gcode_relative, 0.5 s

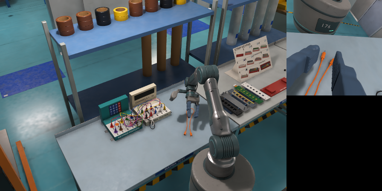R 427 -145 115, -64 56 -52, 54 81 20, 32. Base. Camera -483 817 1347, 65 -42 -63, -57 -82 -3

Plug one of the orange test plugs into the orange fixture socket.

G91 G1 X-33.7 Y22.5 Z-50.0 A3.0 B6.9 C-1.1 S31.6
